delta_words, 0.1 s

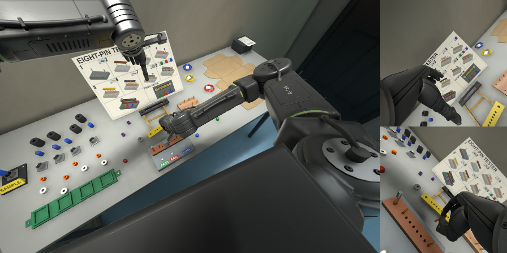R -102 543 301, -4 100 5, -70 -7 71, 0, tips 15 31 90, 16 44 92, 6 38 53, -9 35 48, -18 35 43. L -165 313 419, 0 100 0, 40 0 -91, 81, tips 13 10 103, 18 -89 104, 3 -90 105, -11 -90 102, -24 -88 86. Base. Camera 1434, 0 86 51, 100 0 0

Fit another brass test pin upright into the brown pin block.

R left 21 up 3 near 45 tipleft 1 open 1t501504498i500495497m500500500r500500500l500500500 L right 0 tipaway 0
